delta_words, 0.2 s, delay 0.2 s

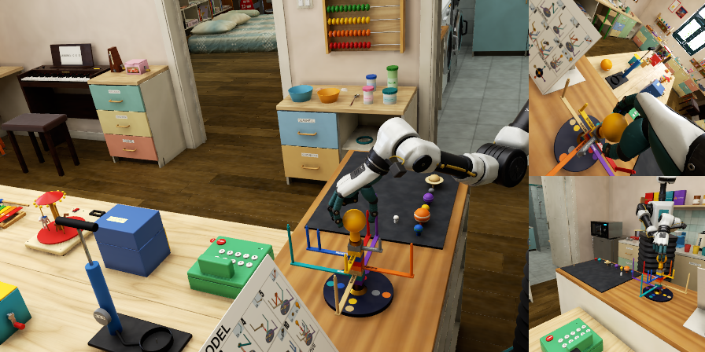R 132 663 988, 0 100 0, -100 0 5, 59, tips 16 10 124, 24 84 125, 6 84 126, -10 41 61, -21 41 55. Base. Camera 894, -6 46 88, 99 13 0

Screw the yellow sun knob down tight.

R left 1 away 1 ccw 50 close 1t499500500i500500500m500499500r500500503l500499504 B500500500
